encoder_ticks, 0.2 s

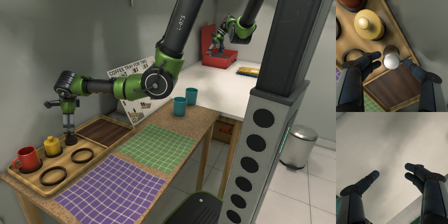R joints 54 35 67 36 -106 61, 501 -679 250, 19 -22 -96, -38 -92 14, 56, tips 0 -37 145, 12 36 147, -12 36 147. L joints 28 10 76 32 -59 113, 552 425 83, 6 12 -99, 90 -44 0, 47, tips 0 32 145, 12 -32 147, -12 -32 146. Torso joints 785. Base. Camera -248 739 592, 56 -68 -47, -76 -65 5
2658,2444,2812,2456,844,2742,56,0,-37,145,12,36,147,-12,36,147,2366,2167,2910,2416,1376,3332,47,0,32,145,12,-32,147,-12,-32,146,785,0,0,2048

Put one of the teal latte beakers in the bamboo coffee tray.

2658,2444,2812,2457,844,2742,56,0,-38,145,12,35,147,-12,35,147,2356,2135,3022,2394,1307,3378,52,0,37,145,12,-36,147,-12,-36,146,785,0,0,2048
